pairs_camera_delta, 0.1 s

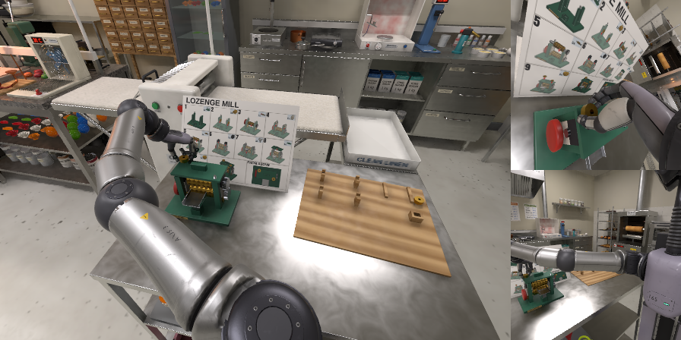R -222 -39 725, 0 77 64, 88 -30 36, 26, tips 19 18 105, 20 57 106, 5 57 105, -8 34 55. Base. Head -78 40. Camera 598, 0 -76 -64

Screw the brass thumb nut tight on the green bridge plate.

position x=+2 y=-1 z=+0 rotation rx=+0.0 ry=+0.1 rz=+0.1 grip=+8 thumb thumb_x=-4 thumb_y=-2 thumb_z=-1 index index_x=+0 index_y=+6 index_z=+0 middle middle_x=+0 middle_y=+7 middle_z=+0 ring ring_x=+0 ring_y=+0 ring_z=+0 | base forward=+0 left=+0 turn_left=+0.0
